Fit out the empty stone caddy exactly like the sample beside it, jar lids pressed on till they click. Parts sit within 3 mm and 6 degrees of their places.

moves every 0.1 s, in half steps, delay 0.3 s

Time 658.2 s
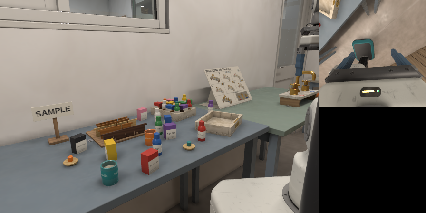C515 R635523429500600501600500505110e591437352

hold
B500500496
B500500487
B500500472
R502500499 B500500455
B500500440
R502500499 B500499425
R502500499 B500499412
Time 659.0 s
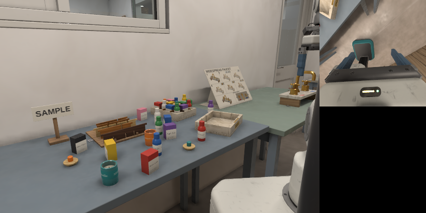C515 R638523428501600501600499502110e593437352

B501499402
B500498394
R502500499 B501497393
R500500500500502500500 B500496390
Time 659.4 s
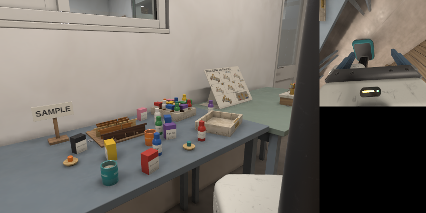C515 R652523419501600501599500489110e596437350

B501495391
B501494399
R503502501 B500493414
B498494428
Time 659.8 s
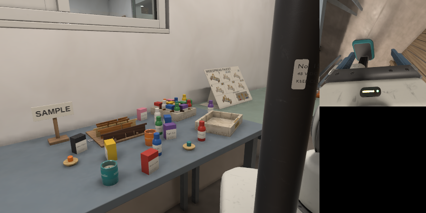C515 R673523399501600500593500465110e603437346

B499492443
R501500502500498500500 B499491462
B498492478
R494498501 B500491493
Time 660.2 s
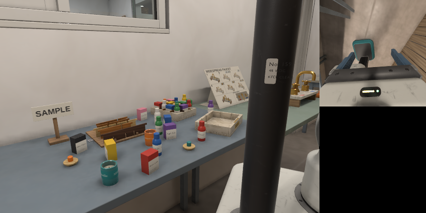C515 R685522382501600501585500448110e607437343

B503491508
R502502503 B506491523
B509491539
R498498501 B513492558
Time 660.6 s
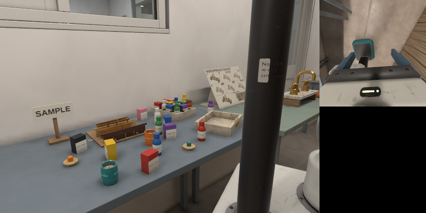C515 R689523379501600501583500445110e608437343

R499500503 B517493574
B520494589
R499500503 B523496603
R498500501 B526498615
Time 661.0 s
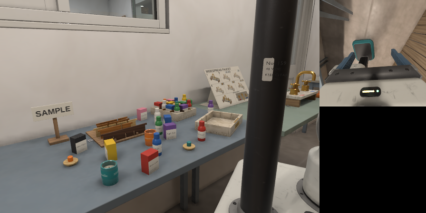C515 R690522389501600501586500449110e611437351

R498500504500498500500 B529500624
B530501631
R501500497 B533504637
B535508634
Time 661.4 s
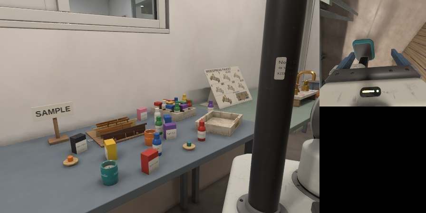C515 R683523415501600501593500463110e611437365

B536508632
B533506627
B536513617
B538516601
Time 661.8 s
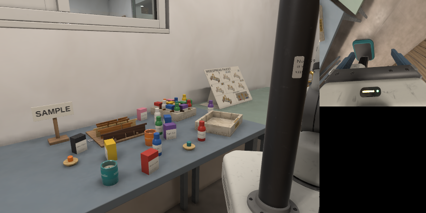C515 R662523452501600500599499489110e607437384

B532509585
R521498488 B529510578
B528517556
B525516554
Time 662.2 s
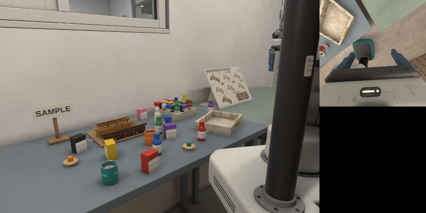C515 R630523482501600500598499517110e598437399

R508498498500502500500 B522515552
B519518542
B515519539
R499500498 B510519533
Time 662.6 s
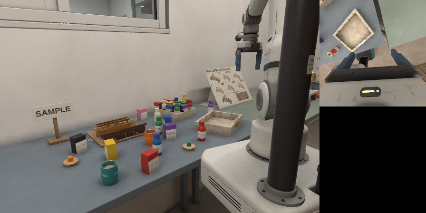C515 R602523500500600501592499539110e589437412

B507521520
B503522508
R499500498 B500522503
hold
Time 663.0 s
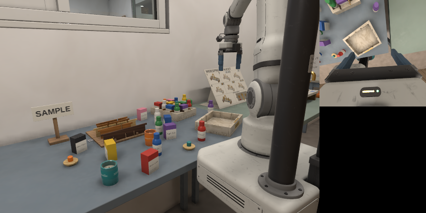C515 R584523509500600501586500551110e581437421

hold
R498500501
hold
hold
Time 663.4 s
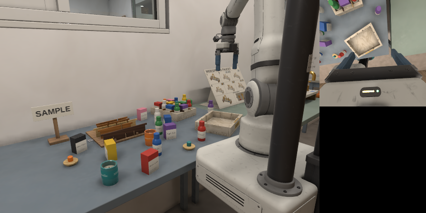C515 R583523510500600501586500551110e580437421

hold
R478500495500498500460 B500500500
R453500491500496500460
R422500486500486500460
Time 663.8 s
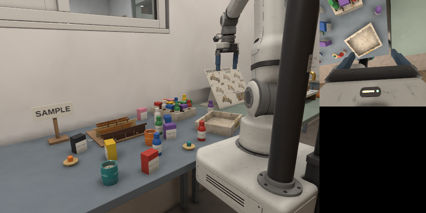C515 R583523510500600501586500551110e580437421

R406498480500476500460
R398498478500470500460
R394500480500466500460
R392500479498464501460
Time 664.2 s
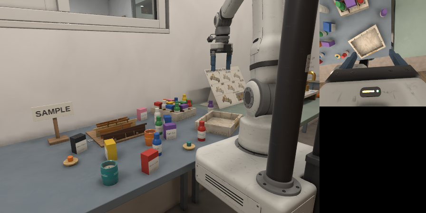C515 R570523508500600501582499558089e577436419

R393500478499462503460
R393500478501462502461
R392500479501464502500
R392500479498464501500
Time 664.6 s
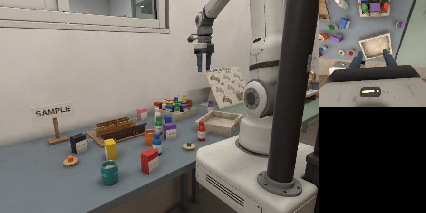C515 R547523503501600500564499577053e573436419

R393500481498462501500
R393500481499462503500
R393502478501464502500
R393506478500464500500
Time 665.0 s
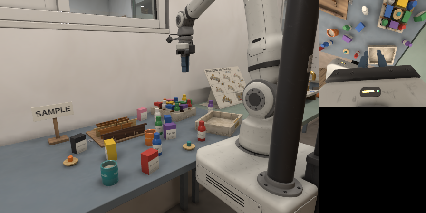C515 R527523499500600501544499590021e569437421

R393512478498462501500
R394520480499462503500
R397528480501464502500
R400536481500464500500
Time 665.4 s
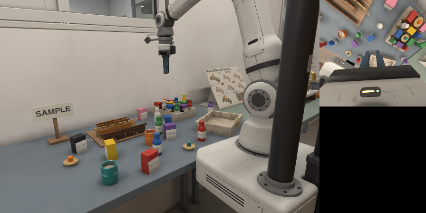C515 R501524494501600501514499599018e556441426

R403546482498464501500
R408556483499464503500
R415562483501464502500
R422572484501464502500
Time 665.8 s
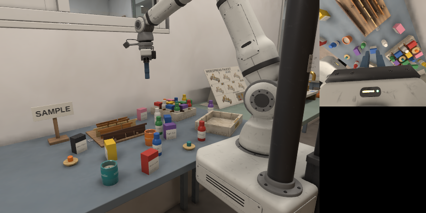C515 R478530489501600501486500599018e543447431

R431582486498464501500
R443590490498464501500
R454594493501468502500
R471592494501476502500
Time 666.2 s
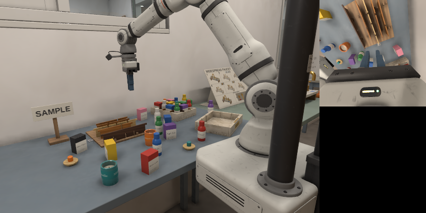C515 R462543486500600501463499593018e532453434

R484584496501486502500
R493564500
R497542499
R502520499
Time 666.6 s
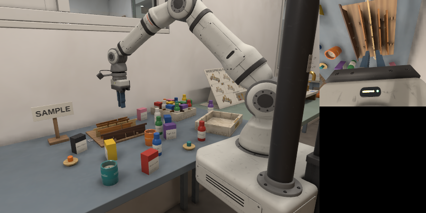C515 R451565484500600500441500581018e519465439

hold
hold
hold
R501514502
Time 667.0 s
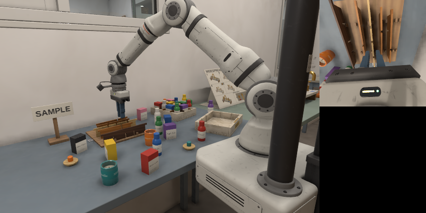C515 R451573484500600501440499580018e517467440

R502530503
R502540503
R501538502
R500532500
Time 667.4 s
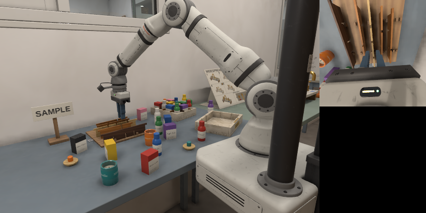C515 R451576485499600501440499580018e517468441

R500524500498500501482
R500514500
R500506500500500500500
hold
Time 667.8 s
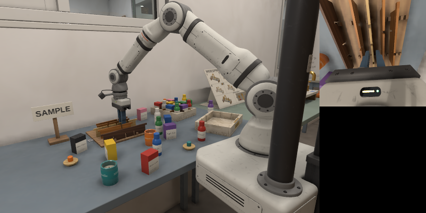C515 R451583485499600500440500580018e514472443

hold
hold
hold
hold
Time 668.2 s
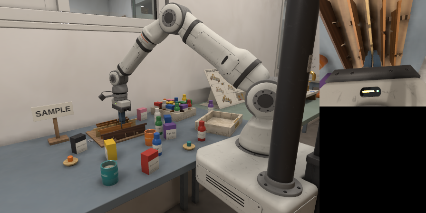C515 R451584485499600500440500580004e514472443

R500480500
R503454501500502500500
R513428499500510500500
R529416499500522500500
R551420500500540500500
R569434498498556501500
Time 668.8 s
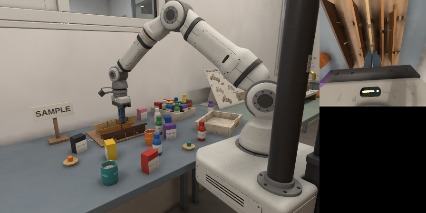C515 R451578485499600500442500581004e516470442

R582454497498562501500
R591472499500564500500
R595486499500564500500
R597494498500562500500
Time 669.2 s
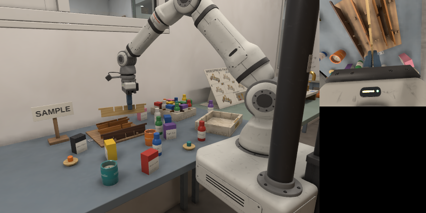C515 R466561484498600500477499597004e531455437

R597498498500562500500
R595500499500562500500
R595500499500564500500
R597500498500564500500
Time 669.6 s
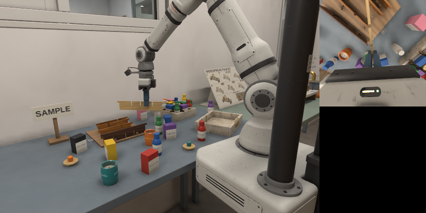C515 R484559484497600501519500598004e541448434

R597498498500562500500
R598498499500562500500
R598500499500562500500
R597500498502564499500
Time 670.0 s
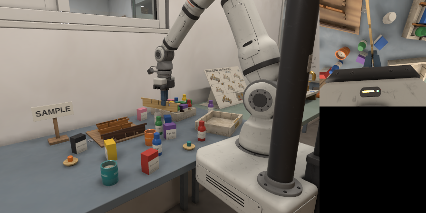C515 R508560484497600502567500574004e556441428

R597500498502564499500
R595498499502562499500
R596498500499562498500
R598500499499562498500
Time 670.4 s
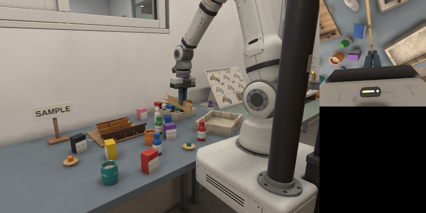C515 R529560483498600504594501534004e566438423

R598500499502562499500
R598500499503564498500
R597510498501562497500
R595522499501558497500
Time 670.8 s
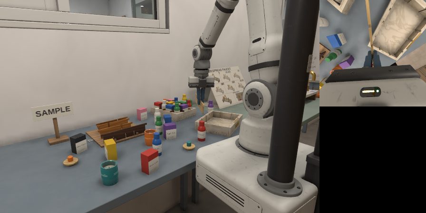C515 R548560483499600504600501493004e572437419

R579538499501542497500
R558550500501524497500
R532548502501510497500
R511536503
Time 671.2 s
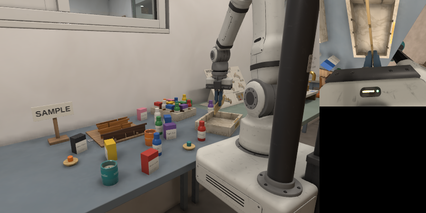C515 R569563482502600505587501450004e577436417

R502518499500500500500
hold
R500500500
hold
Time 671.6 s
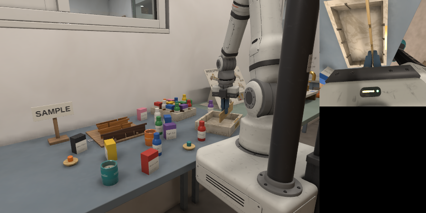C515 R574572482503600505583500444004e577438426

hold
R500500500
R499502503
R500506504
R503508505
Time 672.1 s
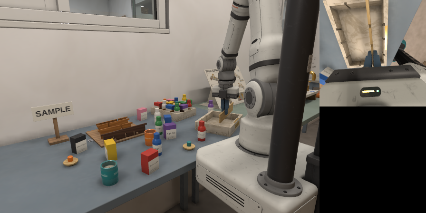C515 R574572482503600505583500444004e577438427

R502508503
R501508502
R498510497
R496508493
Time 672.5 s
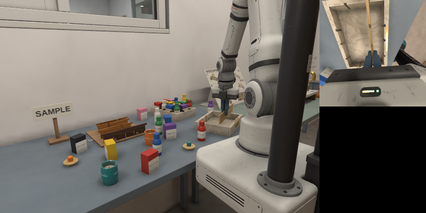C515 R575574483503600505583500444004e577438429

R497508495498500501500
R500508500497500502500
R500510500495500503500
R501510502497500502500
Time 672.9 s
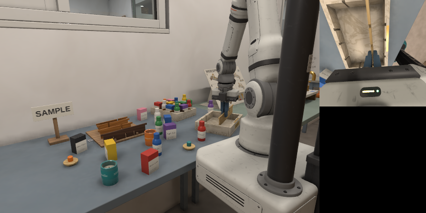C515 R574576483503600505583500444004e577439430

R503510501497500502500
R501510502498500504500
R501510502
R501510502
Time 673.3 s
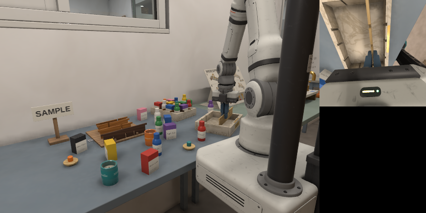C515 R575578483501600501583500444004e577440434

R500512500
R500512500
R500510500
R500510500
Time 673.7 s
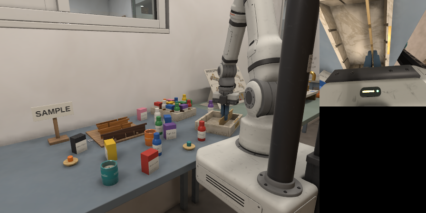C515 R575581483500600501583501444004e577441437

R500512500
R500512500500500500511
hold
R500502500
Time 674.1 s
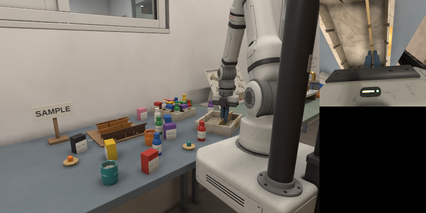C515 R575583483500600501583501444004e577443440

hold
hold
hold
R500478500
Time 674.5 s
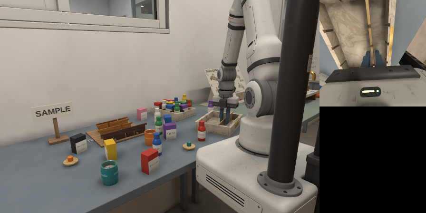C515 R575584483500600501583501444015e577443441

R497452499500500500503
R485428498
R466420497500502500500
R436436494497506499500
R410462491497508499500
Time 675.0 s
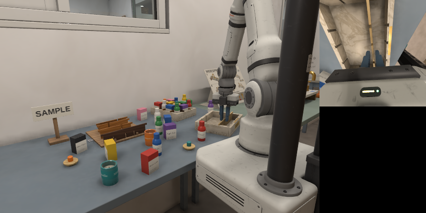C515 R574579483500600501583501444015e577441436

R396484490500508500500
R393496490501508502500
R392500488499508503500
R391502489498508501500
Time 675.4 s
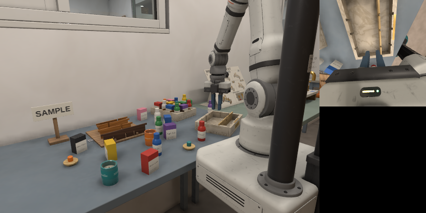C515 R561566482500600501581500441018e575437423

R391502489498508501500
R391502489499508503500
R391502489501508502500
R391502489500510500500
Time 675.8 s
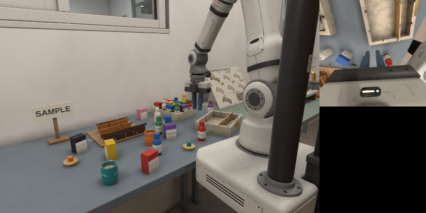C515 R538565480500600501577500436018e567438424

R391502489498510501500
R393504490499508503500
R392504491499508503500
R391502489501508502500
